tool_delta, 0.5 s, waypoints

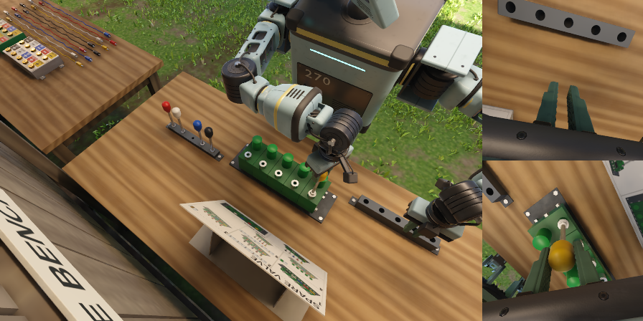R 207 667 356, 2 100 0, -85 1 -53, 30. L 451 733 212, -1 100 0, 80 1 -60, 14. Base. Camera 904, -3 85 52, 100 3 0

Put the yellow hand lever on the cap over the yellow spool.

R499502502500500604470 L499501501499500501500 B501500500
